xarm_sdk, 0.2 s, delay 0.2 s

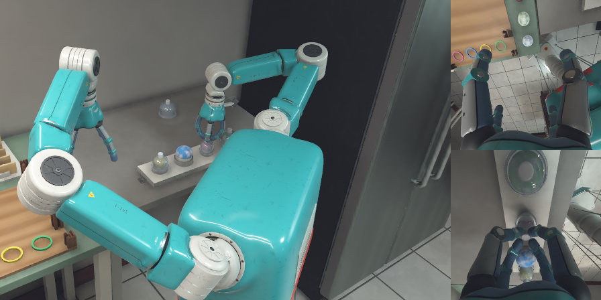R 280 -422 83, 5 4 -100, -21 98 3, 16, tips 0 -14 123, 14 0 122, 0 15 123, -16 0 123. L 412 76 301, 0 0 -100, 0 -100 0, 126, tips 0 73 123, 73 0 123, 0 -73 123, -73 0 123. Base. Camera -163 941 1023, 22 -79 -57, -94 -33 10
right.set_servo_cartesian([280.4, -421.8, 82.5, 178.1, 3.2, -167.8])
right.set_gripper_position(108)
right.move_thumb(0.0, -14.1, 122.5)
right.move_index(13.5, 0.0, 122.3)
right.move_middle(0.0, 15.4, 122.8)
right.move_ring(-15.6, 0.0, 123.1)
left.set_servo_cartesian([412.1, 75.7, 301.0, 180.0, 0.1, 0.0])
left.set_gripper_position(850)
left.move_thumb(0.0, 72.7, 123.1)
left.move_index(72.8, 0.0, 123.1)
left.move_middle(0.0, -72.8, 123.1)
left.move_ring(-72.8, 0.0, 123.1)
base.move(0.0, 0.0, 0.0)

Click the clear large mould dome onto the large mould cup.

right.set_servo_cartesian([326.0, -459.1, 104.5, 178.4, 2.6, -167.8])
right.set_gripper_position(256)
right.move_thumb(0.0, -25.4, 122.8)
right.move_index(25.1, 0.0, 122.6)
right.move_middle(0.0, 26.0, 123.1)
right.move_ring(-26.1, 0.0, 123.3)
left.set_servo_cartesian([411.8, 75.8, 301.1, 180.0, 0.1, 0.0])
